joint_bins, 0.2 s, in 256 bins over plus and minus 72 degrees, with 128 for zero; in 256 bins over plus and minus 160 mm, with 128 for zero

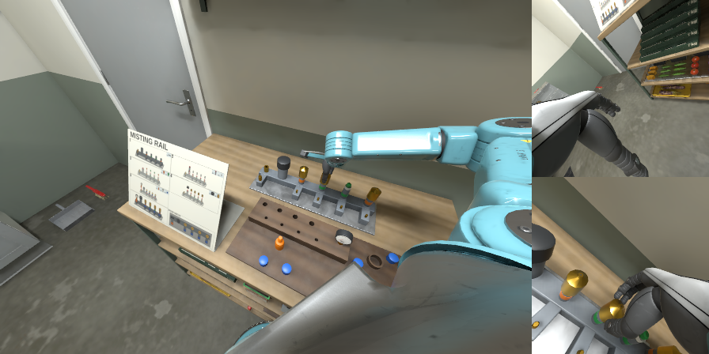R joints 77 80 -94 118 41 -83 107, 408 -467 970, -1 0 -100, 51 -86 -1, 39, tips 15 20 124, 24 73 125, 6 73 125. L joints -59 35 11 112 22 -15 15, 150 400 754, 0 0 -100, -100 0 0, 96, tips 15 12 123, 21 -106 124, 4 -106 125. Torso joints 377. Base. Head -30 46. Camera 116 -40 1435, 61 -35 -71, -50 -87 0

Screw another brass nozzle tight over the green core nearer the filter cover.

125 141 128 129 128 163 87 104 128 128 128 128 128 128 128 128 128 128 128 128 128 128 128 128 255 128 128 128 128 128 128 128 128 128 128 128 128 128 128 128
